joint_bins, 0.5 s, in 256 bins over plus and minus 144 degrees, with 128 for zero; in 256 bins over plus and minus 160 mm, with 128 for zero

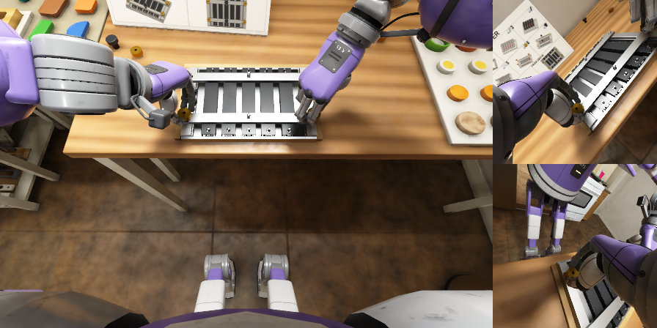R joints 105 49 -95 101 120 -76 -89, 392 -137 53, 0 -1 -100, -69 72 -1, 19, tips 15 28 124, 24 62 125, 6 62 125, -10 41 58. L joints 114 59 -114 140 35 -62 76, 393 127 52, 0 1 -100, -93 36 0, 19, tips 15 -28 124, 23 -62 125, 6 -62 125, -10 -41 58. Torso joints 454. Base. Head 0 69. Camera 131 1 434, 36 0 -93, 0 -100 0

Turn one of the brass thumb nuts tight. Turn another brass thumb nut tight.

127 139 127 141 116 149 162 11 128 128 128 128 128 128 128 128 128 128 129 127 142 127 113 118 166 155 68 10 128 127 128 128 130 128 128 129 128 128 127 127 128 128 128 128 128 128
